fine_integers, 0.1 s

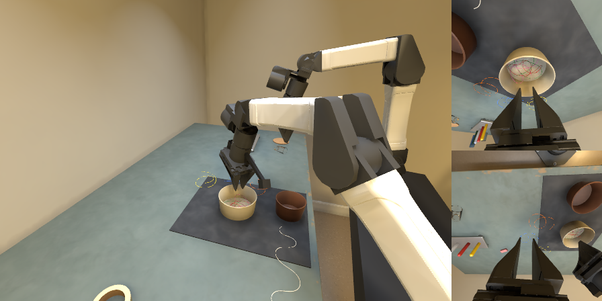R 398 -226 986, 28 1 -96, -3 100 1, 23. L 487 -5 891, 28 -20 -94, 59 81 0, 22. Camera 292 489 1260, 40 -81 -42, -90 -44 1
39846,-22582,98603,-443,28597,151,2255,48736,-455,89075,8632,26629,-1562,2209

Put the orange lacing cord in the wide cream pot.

39910,-22556,98558,-493,28590,169,2255,48719,-384,89159,8587,26640,-1563,2209
